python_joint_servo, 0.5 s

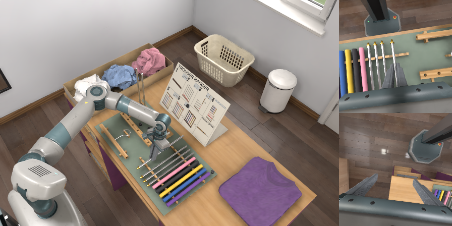R joints 30 110 -8 124 -62 99 -150, 332 -506 312, 0 0 -100, 0 100 0, 128. L joints 91 29 -100 92 104 -87 61, 575 141 60, -27 0 -96, 0 100 0, 9. Torso joints 653. Base. Camera 143 -552 1442, 39 49 -78, 79 -62 0
right.servo_j([0.527, 1.915, -0.138, 2.171, -1.087, 1.724, -2.619])
right.gripper.move(0.128)
left.servo_j([1.588, 0.512, -1.752, 1.605, 1.820, -1.526, 1.065])
left.gripper.move(0.009)
torso.move(0.653)
base.move(0.000, 0.000, 0.000)

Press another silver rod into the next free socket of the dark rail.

right.servo_j([0.527, 1.915, -0.138, 2.169, -1.088, 1.724, -2.620])
left.servo_j([1.675, 0.725, -1.753, 1.858, 1.495, -1.384, 1.143])
left.gripper.move(0.000)
